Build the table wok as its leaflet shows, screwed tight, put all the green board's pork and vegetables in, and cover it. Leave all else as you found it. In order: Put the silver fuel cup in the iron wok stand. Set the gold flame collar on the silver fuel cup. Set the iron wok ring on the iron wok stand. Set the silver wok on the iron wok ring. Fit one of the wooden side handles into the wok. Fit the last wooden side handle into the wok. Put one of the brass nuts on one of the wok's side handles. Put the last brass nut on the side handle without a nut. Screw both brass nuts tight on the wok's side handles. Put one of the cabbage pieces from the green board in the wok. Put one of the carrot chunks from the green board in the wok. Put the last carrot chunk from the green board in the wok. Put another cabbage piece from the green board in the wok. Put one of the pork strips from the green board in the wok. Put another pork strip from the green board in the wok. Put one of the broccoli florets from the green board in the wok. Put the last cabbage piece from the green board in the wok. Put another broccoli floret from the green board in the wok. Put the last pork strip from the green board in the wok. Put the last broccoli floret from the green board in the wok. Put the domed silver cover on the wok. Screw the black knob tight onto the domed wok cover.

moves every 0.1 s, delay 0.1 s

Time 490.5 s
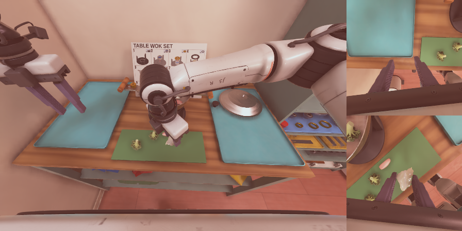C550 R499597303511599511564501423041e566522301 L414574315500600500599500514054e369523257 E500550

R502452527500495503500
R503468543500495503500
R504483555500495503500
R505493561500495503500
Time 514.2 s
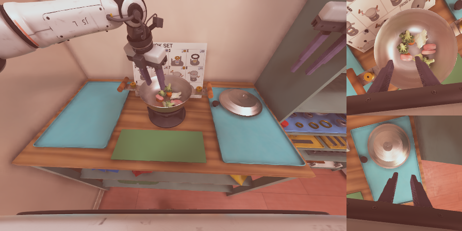C550 R615553348505599512591500459034e619518272 L479575354509597523590503456058e412516295 E500550

R522491518503503498500 L465496456491494502500
R511495510 L462505454491494503500
L462509455491494503500
L464511456491494503500
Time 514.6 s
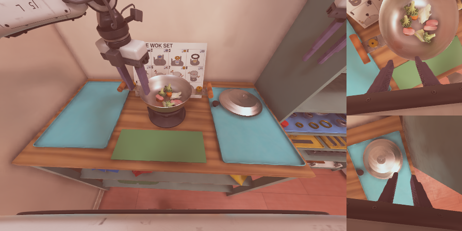C550 R626549356507599515589501455034e612514278 L465570336505599513593501463058e399514288 E500550

L466511459491495503500
L474508469492496502500e480501483
L484505480495497502500e488500489
L493503490
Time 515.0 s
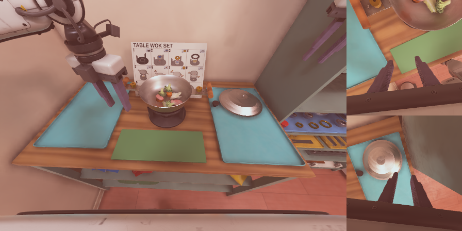C550 R626549356508598516589500455034e612514278 L452574321501600504595500469058e387516279 E500550

hold
L499500500499500500500
L500500500
B500500501
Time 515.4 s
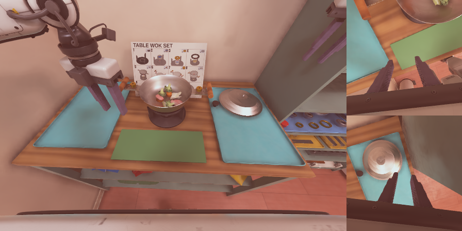C550 R626549356508598516589500455034e612514278 L449575317500600500596500471058e386517278 E500550

B500500511
B500500528
R498500501 L498500500 B500500544
B500500551
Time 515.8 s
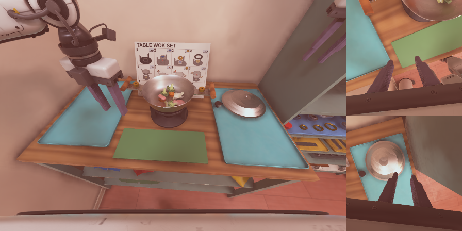C550 R626549356507598516589500455034e612514278 L449575317500600500596500471058e385517278 E500550

R498500501 B500500547
B500500532
R502500499 B500500513
R503500498 L502500500
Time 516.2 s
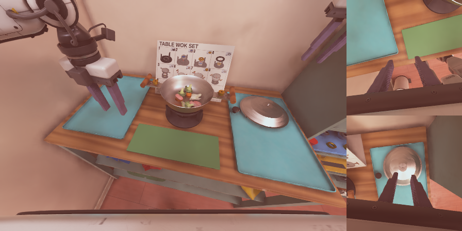C550 R625549357508598515589500455034e612514278 L449575317500600500596500471058e386517278 E500550

hold
hold
hold
R500508500
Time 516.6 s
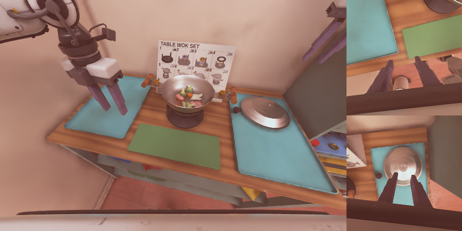C550 R625549356508598516589500455034e612514278 L449575317500600500596500471058e386517278 E500550

R500519500
R501535500
R501547501
R500555501
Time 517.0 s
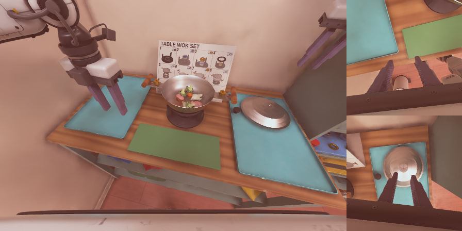C550 R625557356508598516589500455034e616518276 L449575317500600500596500471058e386517278 E500550

R500557501
R500556500
R500552500
R499539500500500500500
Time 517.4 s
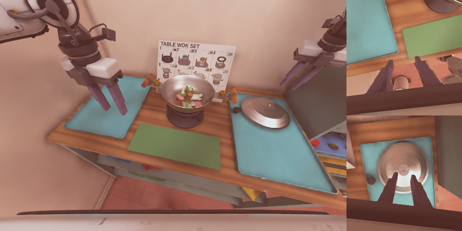C550 R626581356508598515589500455034e621529272 L449575317500600500596500471058e386517278 E500550

R500524500
R500511500
hold
hold
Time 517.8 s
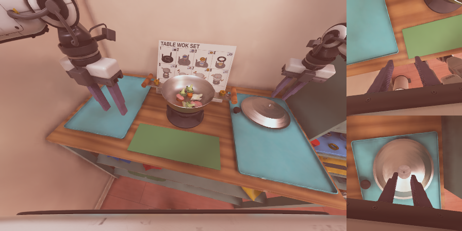C550 R626593356508598515589500455034e622534271 L449575317500600500596500471058e386517278 E500550

hold
R500503501
R501509501
R501516502
R502522503
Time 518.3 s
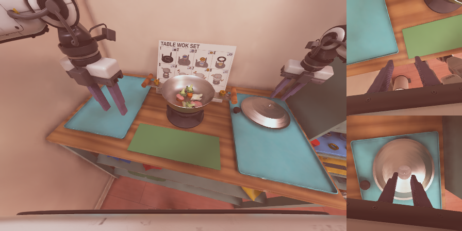C550 R626595357508598515589500455034e622534271 L449575317500600500596500471058e386517278 E500550

R502525503
R502524503
R501518502
R500511502
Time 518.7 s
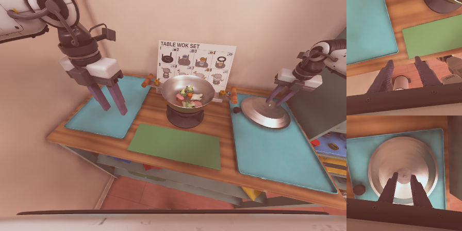C550 R627605358508599515589500454034e621538273 L449575317500600500596500471058e386517278 E500550

R501505501
hold
R500500500
hold
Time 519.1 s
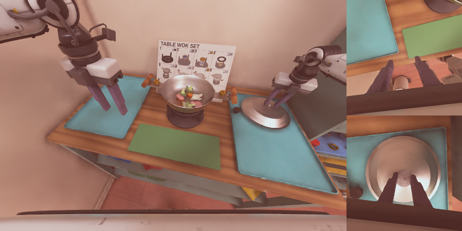C550 R627608358508598515589500455034e620539273 L449575317500600500596500471058e386517278 E500550

R500500500500500500466
hold
hold
hold
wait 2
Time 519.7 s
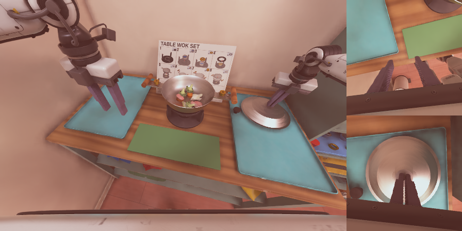C550 R627608358508598515589500455005e620539273 L449575317500600500596500471058e386517278 E500550

R500498500
R500491500
R500479500
R499459501
R499444500
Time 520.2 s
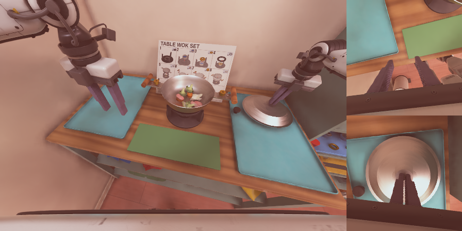C550 R627603358508599515589500455005e620538273 L449575317500600500596500471058e386517278 E500550

R499435500
R499434500
R498434500
R494435501
